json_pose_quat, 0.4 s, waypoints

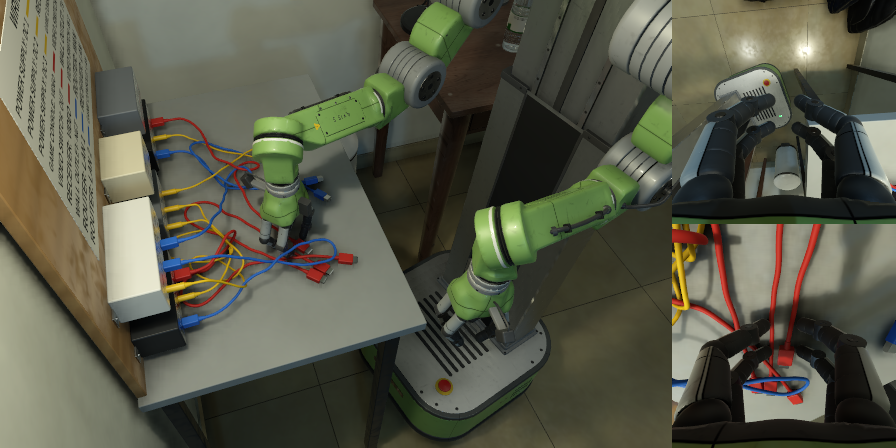R 423 -146 15, 0 0 -100, -88 -48 0, 29, tips 18 -22 146, 18 22 146, -18 23 146, -18 -23 147. L 277 198 51, 0 -1 -100, 94 -35 1, 20, tips 18 18 147, 18 -18 147, -18 -18 147, -18 18 147. Base. Camera 686 432 841, -34 -53 -78, -84 54 0
{"right": {"position": [0.423, -0.146, 0.015], "rotation": [0.001, -0.861, 0.509, 0.000], "gripper": 0.029, "thumb": [0.018, -0.022, 0.146], "index": [0.018, 0.022, 0.146], "middle": [-0.018, 0.023, 0.146], "ring": [-0.018, -0.023, 0.147]}, "left": {"position": [0.277, 0.198, 0.051], "rotation": [0.003, 0.823, 0.568, 0.000], "gripper": 0.020, "thumb": [0.018, 0.018, 0.147], "index": [0.018, -0.018, 0.147], "middle": [-0.018, -0.018, 0.147], "ring": [-0.018, 0.018, 0.147]}, "base": [0.000, 0.000, 0.000]}

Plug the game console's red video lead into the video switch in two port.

{"right": {"position": [0.422, -0.147, 0.013], "rotation": [-0.001, -0.860, 0.510, 0.000], "gripper": 0.017, "thumb": [0.018, -0.016, 0.146], "index": [0.018, 0.015, 0.146], "middle": [-0.018, 0.016, 0.146], "ring": [-0.018, -0.017, 0.146]}, "left": {"position": [0.278, 0.198, 0.051], "gripper": 0.019, "thumb": [0.018, 0.017, 0.147], "middle": [-0.018, -0.017, 0.147]}, "base": [0.000, 0.001, 0.000]}
